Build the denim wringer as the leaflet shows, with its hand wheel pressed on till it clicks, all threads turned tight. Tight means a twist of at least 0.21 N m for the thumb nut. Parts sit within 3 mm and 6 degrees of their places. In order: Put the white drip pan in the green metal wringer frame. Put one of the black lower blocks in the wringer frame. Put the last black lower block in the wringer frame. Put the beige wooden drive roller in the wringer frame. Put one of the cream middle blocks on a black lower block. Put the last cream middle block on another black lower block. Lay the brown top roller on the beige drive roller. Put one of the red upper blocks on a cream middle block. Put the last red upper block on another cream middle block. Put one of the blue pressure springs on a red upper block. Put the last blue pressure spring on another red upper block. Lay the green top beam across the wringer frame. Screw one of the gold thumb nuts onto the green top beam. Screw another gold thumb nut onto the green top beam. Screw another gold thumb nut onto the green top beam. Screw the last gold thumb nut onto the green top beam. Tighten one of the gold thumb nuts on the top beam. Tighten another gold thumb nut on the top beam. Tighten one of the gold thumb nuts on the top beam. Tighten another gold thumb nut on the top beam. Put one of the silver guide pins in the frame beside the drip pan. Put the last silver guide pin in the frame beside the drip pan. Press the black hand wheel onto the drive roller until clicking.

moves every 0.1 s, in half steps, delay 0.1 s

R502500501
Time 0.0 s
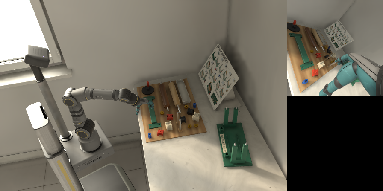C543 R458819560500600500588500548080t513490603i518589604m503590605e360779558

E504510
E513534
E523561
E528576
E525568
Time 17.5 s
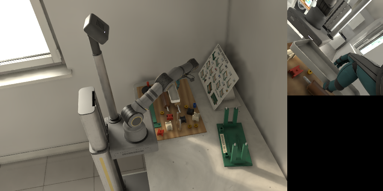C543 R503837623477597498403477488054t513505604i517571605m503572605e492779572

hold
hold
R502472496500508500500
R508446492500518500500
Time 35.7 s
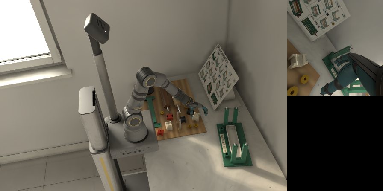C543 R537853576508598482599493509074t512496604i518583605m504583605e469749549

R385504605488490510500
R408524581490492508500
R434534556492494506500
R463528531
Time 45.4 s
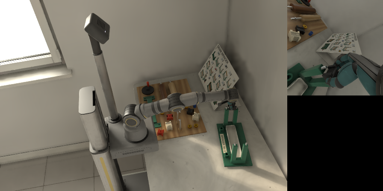C543 R588839572519598498505501600031t513517604i517560605m504561605e504786536

R502508500500500498500
R500506500500500494500
R498508500500500490500
hold
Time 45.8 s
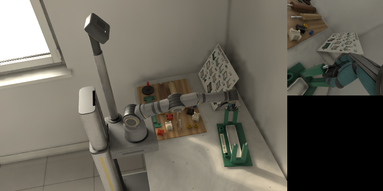C543 R588841572519598498505501600031t513517604i517560605m504561605e504786536

hold
hold
hold
R502502498
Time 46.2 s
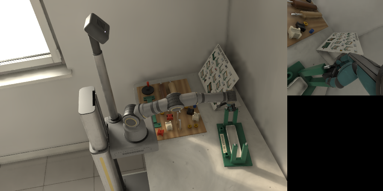C543 R588841572523597498505501600031t513517604i517560605m504561605e503783534

hold
R500504498500498502500
R498506498502496504500
R498510498
R498512498
R498512500t503528491
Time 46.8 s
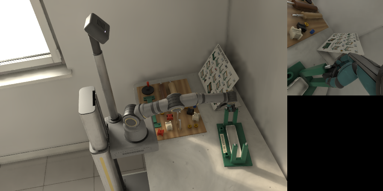C543 R588842572522598499504500600031t513517604i517560605m504561605e503785534

R498512500
R500510500
hold
hold
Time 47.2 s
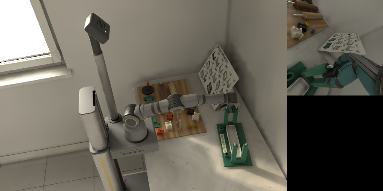C543 R588845572521598499503500600031t513517604i517560605m503561605e504785534

hold
R498516498t503525493i500484496m500492498
R496530498500500496500t502522494i500486496m500493498
R494536498501500482500t502520495i500487497
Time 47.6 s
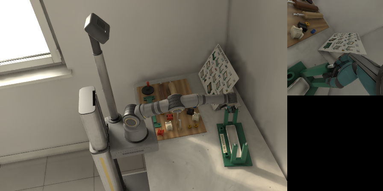C543 R588845572522598499503500600031t513517604i518561605m503561605e504786534

R492530500499500464500t502518495i499488497m500494498
R490524500498500442500t502517496i499489498m500494499
R486526500496500426500m500495499
R484528500496500420500t501516497i500490498
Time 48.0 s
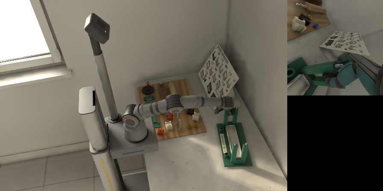C543 R588851572536593499503499600032t513516604i517561605m503561605e501780529

R486528500494500424500t501515497
R490528500496500440500
R494532500497500458500
R496552500t503515497
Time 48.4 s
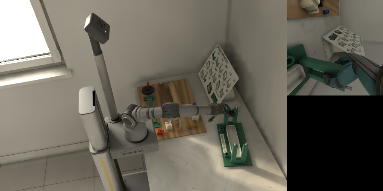C543 R587855572571571497503501600032t512516604i517561605m503561606e496781513

R498572498i500491498
R498580498
R498576500
R498560500
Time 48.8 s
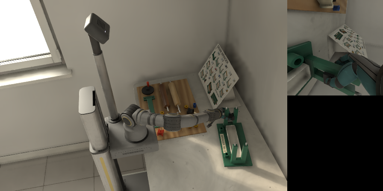C543 R587862572577563497503501600032t513516604i518561605m503561606e497794506

R498546500
R498528500
hold
hold
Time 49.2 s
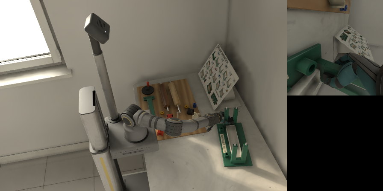C543 R587871572578563497503501600032t513516604i518561605m503561606e498801505

hold
Rt502511498i500493499m500496499
R496502500t501504500i500498500m500499500
Rt500499500i500501500m500501500
R494500500t500499500i500501500m500501500
R488494500t500499500i500502500m500502500
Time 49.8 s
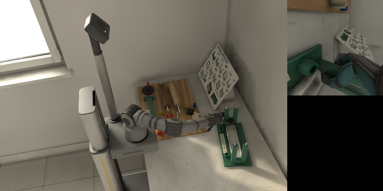C543 R587872572578563497503501600034t512515605i518562606m503562606e498801505

R480488501t500498500i500502500m500503500
R466474501t500495500i500506500m500506500
R454464503t501490500i500510500m500510500
R448460504502502504500t501489500i500512500m500512500
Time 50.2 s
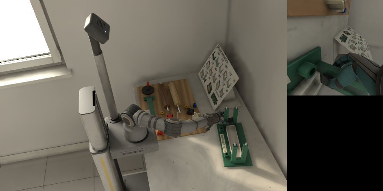C543 R584871572577563497503501600040t512513605i518565606m503566606e496799504

R444462510502504512500
R437468528503510528500
R425474548503514544500
R410480571504520560500
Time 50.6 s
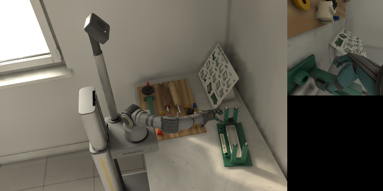C543 R575865574574567496505500600062t513502605i518576606m503577606e493789503

R399484587508524570500
R397484597510526572500
R399486599514526572500e467412663
R405492595516526570500
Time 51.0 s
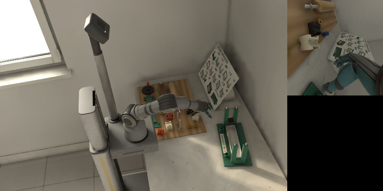C543 R561863585550586492515500599063t513502605i518577606m503578606e492769524

R407500591520526573500
R414518582522526573500
R420536568524526573500
R441550546522522561500
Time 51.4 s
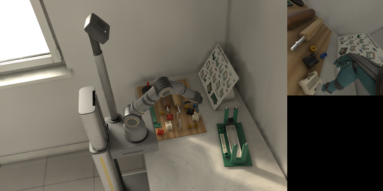C543 R544863600512599497529500596063t513501605i518577606m503578606e489762544

R461552527519516547500
R482538511511510526500
hold
R498508500502502504500
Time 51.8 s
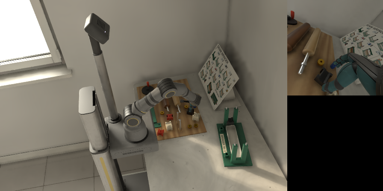C543 R534871609478597510541500591063t513501605i518577606m503578606e494769546

hold
hold
hold
hold
R502510498t500502500i500499500m501498500
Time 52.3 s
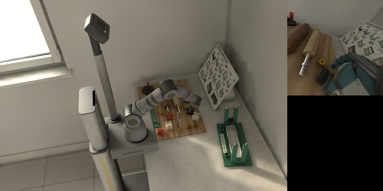C543 R533872609476597511541500591063t513501605i518577606m503578606e495770545

R502522498t500504500i500496500m501496500
R502532498t500505500
R502532498502500500500t500504500i500496500m500495500
R500528498t500504500i500496500m500495500
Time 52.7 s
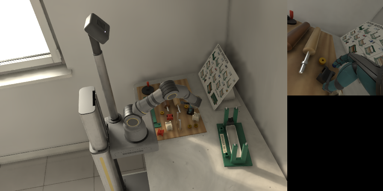C543 R533875609476597510541500591057t513505605i518574606m504574606e497772545

R500522498t499504500i500496500m500495500
R500520498t499504500i500496500m500494500
R502518498t500504500i500496500m500494500
Rt500504500i500496500m500494499
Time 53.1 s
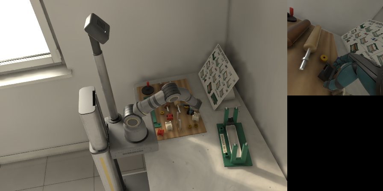C543 R533879609476596511541500591047t513509605i518569606m504569606e499775544

R500506500t500504500i500495500m500494499
Rt500504500i500495500m500494500
R500500500t500504500i500494500m500495500
Rt500499500i500494500m499500500
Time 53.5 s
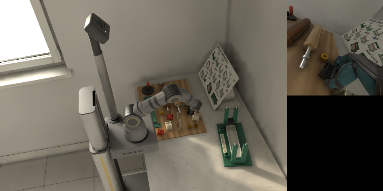C543 R534881609476596511541500591037t513513605i517564606m504561605e500776544

Ri500494500m500501500
Rt500505499i500497499m500498499
Rt501518497i500492498m500494498
Rt502527493i500486495m500490497
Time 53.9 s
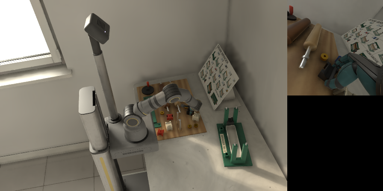C543 R534881609476596511541500591035t513512605i518559606m503561605e500776544

Rt503529492i499483495m500490497
Ri499482494m500489497
hold
hold
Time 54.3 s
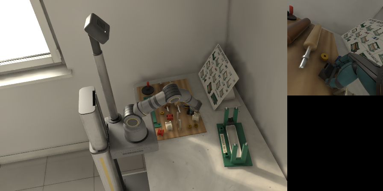C543 R534881609476596511541500591031t513515604i517559605m503559605e500777544

R500496498t502528492m501490497
R500486498
R500468498
R500450498498502500500
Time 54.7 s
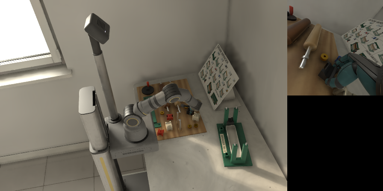C543 R534880608476596511541500591031t513515605i517559605m503559605e500776544

R500436498498504500500
R506418494498514500500
R518396487500528500500
R537376473500544500500
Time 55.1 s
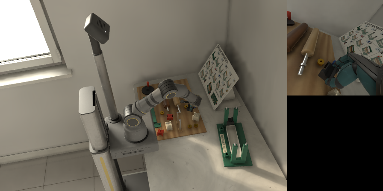C543 R534872608477597511544500590031t513515605i517559605m503559605e495769545

R555364456500558500500
R570364438500568500500
R578372424500574500500
R581384412502576500500
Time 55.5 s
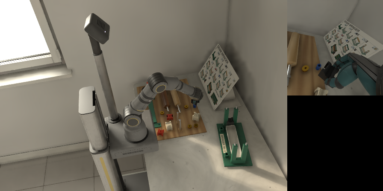C543 R541851603481597517567500574031t513515605i517559605m503559605e482756545

R581398404502574500500
R577412398500574500500
R571424396500572500500
R565436394500570500500
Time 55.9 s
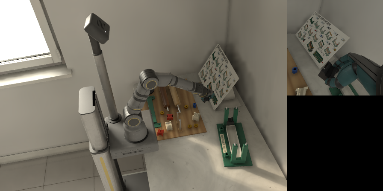C543 R556833586490597524593500536031t513515605i517559605m503559605e472750545

R561446394500568500500
R557456390500568500500
R555462388500568500500
R551470381500572500500
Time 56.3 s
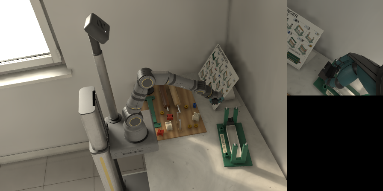C543 R566824569500597526600501499031t513515605i517559605m503559605e468748547

R550474373500576500500
R548484365498580500500e521516539
R546490353498586500500t501528492i500483495
R542500347498592500500
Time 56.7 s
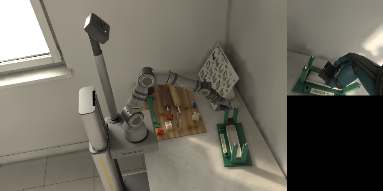C543 R574820549510597524591501459031t513515605i517559605m503559605e470749550

R541508341498596498500
R535520341498600498500
R530532347498600498500
R524542361498598500500
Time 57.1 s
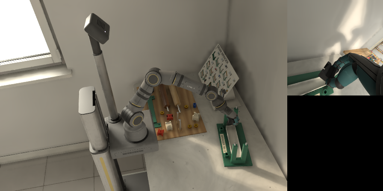C543 R580821523521597515558501418031t512515604i518559605m504559605e479756557

R519550381500594500500
R517550408500584500500
R514544440500568500500
R509532468498546500500
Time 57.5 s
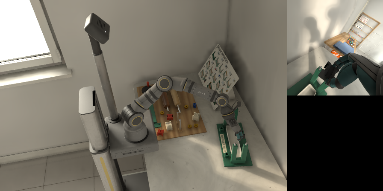C543 R583829504525597503511501401031t512515604i518559605m504559605e493771559

R504518486
hold
hold
hold
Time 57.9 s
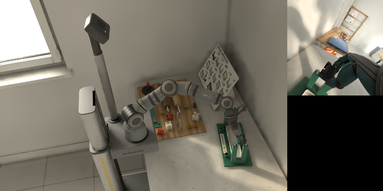C543 R584832501525597499496500400031t512515604i518559605m504559605e498779557

R502504498504502508500
R502512498506504514500
R502522496506504516500
R502530498
R500532500
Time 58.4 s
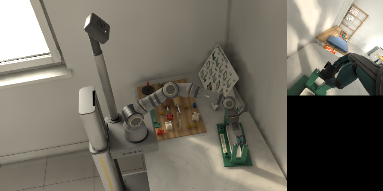C543 R584833501520598500494502400031t512515604i518559605m504559605e500781554

R500530500t503528492m500489496
R500524500
R500516500
R502512500
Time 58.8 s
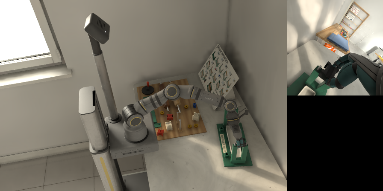C543 R584838501518598501494502400031t512515604i518559605m503559605e502784554

R502508500500500498500
R502508498500500494500
R498508498500500490500
R498506500
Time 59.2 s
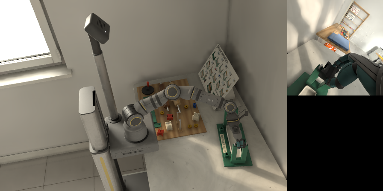C543 R585840501519598501494502400031t512515604i518559605m503559605e502784554

R496504500
hold
hold
hold
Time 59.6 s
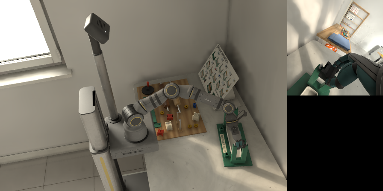C543 R585841501522597501494502400031t512515604i518559605m503559605e501783556

R500510500500500498500t504526493i499485496
R498522500500500494500t503523494i499487496m501491496
R498538500t503521495i499488497m501492497
R500546500500500494500t502519496i500489498
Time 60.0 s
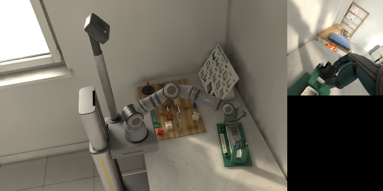C543 R584843501524597501494502400031t513515605i517559605m504559605e501783556

R500542500498500484500t502518496i500490498m500493498
R496534500499500468500t502517497
R494526500498500446500t502516497
R490526500498500430500i499491498
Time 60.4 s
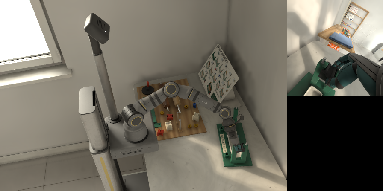C543 R584850501534594500494502400032t512514605i518559606m504559605e500784559

R490526502496500428500
R492526500498500434500t503516497m500494498
R494534500497502452500
R496546500499502470500t502515497
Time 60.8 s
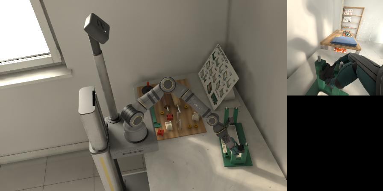C543 R584853501566575499495503400032t513515604i517559606m504559605e496783569

R498564500
R500576500500500494500
R500578500
R500568500
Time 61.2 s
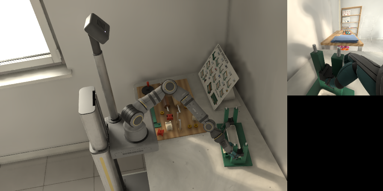C543 R584863501573568498495503400032t513515604i517559606m503559604e497791572

R500552500
R500538500
R500522500
hold
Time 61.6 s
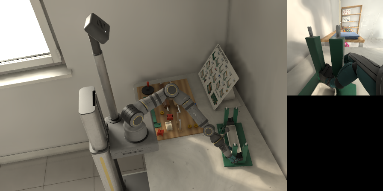C543 R584871501573568498495503400032t513515604i517559606m503559605e499798572

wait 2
Rt501511498i500493498m500495499
R500500500t500504500i500498500m500498500
R498498500t500499500i500501500m500501500
R496496500t500499500i500501500m500501500
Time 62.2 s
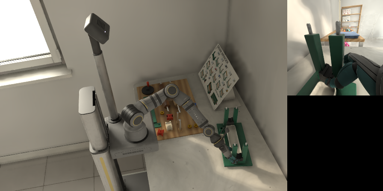C543 R584872501573568498495503400034t513514605i517560606m503560605e499799572

R490490500t500498500i500502500m500502500
R482482499t500498500i500502500m500502500
R468470499t500495500i500507500m500506500
R454458501t500490500i500512499m500511500
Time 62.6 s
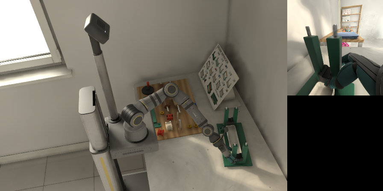C543 R582870502573568498495503400038t513512605i517563606m503563605e499797572

R436444504t500486500i500516499m500516500
R422436516500498500500t500489500i500513500m500513501
R407440541500488506500t500495500m500508500
R400454573500474512500
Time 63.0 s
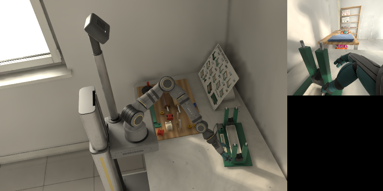C543 R572862503573568499496503400068t513498605i517580606m503578606e494786574

R403472605497460520500
R412488627497450524500
R422498642493444528500
R432500650493440528500
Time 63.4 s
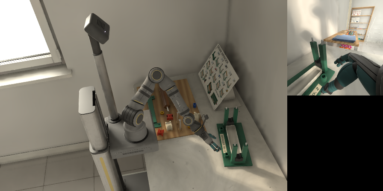C543 R556857520565575512516502401069t513498605i517581606m503580605e481770577

R437500654489438528500
R441498656487438528500
R443496656485438526500
R443494658485440524500
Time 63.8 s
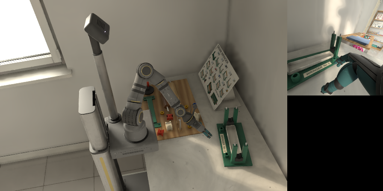C543 R546857545546585526548501412069t513498605i517581606m503580605e466761580

R443492658483440522500
R445490658481442519500
R445492658479442517500
R447494659479444517500
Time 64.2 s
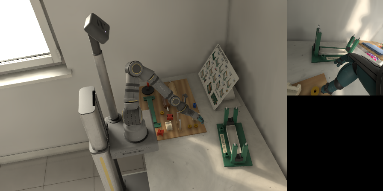C543 R536856571526592529574501432069t513498605i517581606m503580605e451758582

R445498658478444515500
R445498660478446513500e456508509
R445504662478448509500e464514513
R445508662478450507500e475520519
